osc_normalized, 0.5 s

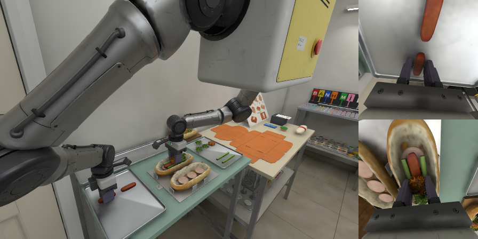R 312 8 57, 0 0 -100, 100 0 0, 31. L 326 328 20, 0 0 -100, -100 0 0, 29. Camera -201 462 514, 69 -63 -35, -66 -75 4

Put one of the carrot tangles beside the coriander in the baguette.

[0.001, 0.000, -0.008, 0.000, 0.000, 0.000, 0.03, -0.001, 0.001, -0.013, 0.000, 0.001, -0.014, 0.44]
